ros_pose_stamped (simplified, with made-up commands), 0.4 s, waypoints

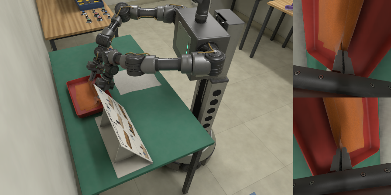R 704 -163 50, 46 25 -85, 83 22 52, 2. L 654 20 50, 47 25 -85, -83 -21 -52, 2. Base. Camera 555 1035 1032, -14 -69 -71, -98 20 0
right_pose: {position: {x: 0.7035, y: -0.1626, z: 0.0497}, orientation: {x: 0.573, y: 0.773, z: 0.249, w: 0.116}}
right_gripper: {position: 0.0023}
left_pose: {position: {x: 0.6538, y: 0.0205, z: 0.0499}, orientation: {x: -0.770, y: 0.576, z: -0.117, w: 0.249}}
left_gripper: {position: 0.0021}
base: {forward: 0.0000, left: 0.0000, turn_left: 0.000}

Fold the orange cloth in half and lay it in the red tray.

right_pose: {position: {x: 0.6820, y: -0.1684, z: 0.0278}, orientation: {x: 0.579, y: 0.779, z: 0.221, w: 0.095}}
right_gripper: {position: 0.0000}
left_pose: {position: {x: 0.6328, y: 0.0150, z: 0.0280}, orientation: {x: -0.776, y: 0.583, z: -0.097, w: 0.221}}
left_gripper: {position: 0.0041}
